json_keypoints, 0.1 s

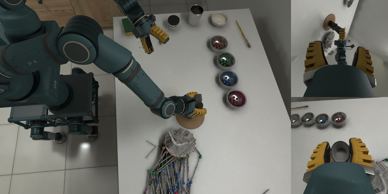R 768 -262 133, 81 18 -55, 23 -97 2, 47. L 622 -34 227, 54 -70 -47, 55 -13 82, 71. Camera 527 -518 896, 4 37 -93, 100 -9 1
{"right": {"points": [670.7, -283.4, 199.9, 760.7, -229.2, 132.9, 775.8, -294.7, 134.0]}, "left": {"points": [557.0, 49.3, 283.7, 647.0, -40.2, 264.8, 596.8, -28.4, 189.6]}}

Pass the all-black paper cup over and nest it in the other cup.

{"right": {"points": [670.6, -284.4, 196.0, 761.0, -231.7, 129.0, 775.4, -294.2, 129.9]}, "left": {"points": [557.1, 49.2, 283.7, 646.6, -40.5, 264.4, 596.9, -28.7, 190.0]}}
